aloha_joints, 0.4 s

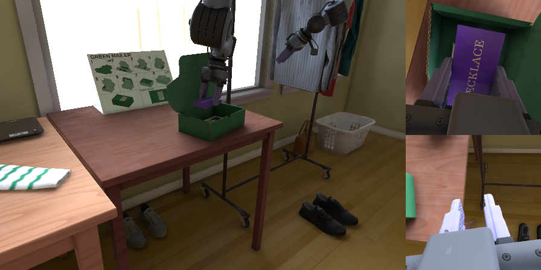R joints -34 66 -76 136 74 -25 23, 133 -279 262, 65 0 -76, 0 -100 0, 30. L joints -3 27 -62 107 18 -93 135, 234 128 133, 6 24 -97, 100 -1 5, 55. Torso joints 724. Base. Camera -411 966 429, 58 -72 -39, -78 -63 1
[-0.047, 0.476, -1.083, 1.872, 0.322, -1.624, 2.361, 0.59, -0.600, 1.153, -1.321, 2.374, 1.294, -0.430, 0.396, 0.32, 0.724, 0.000, 0.000, 0.000]

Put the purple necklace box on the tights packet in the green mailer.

[0.000, 0.341, -1.139, 1.663, 0.325, -1.549, 2.391, 0.55, -0.600, 1.155, -1.321, 2.374, 1.292, -0.430, 0.398, 0.32, 0.724, 0.000, 0.000, 0.000]
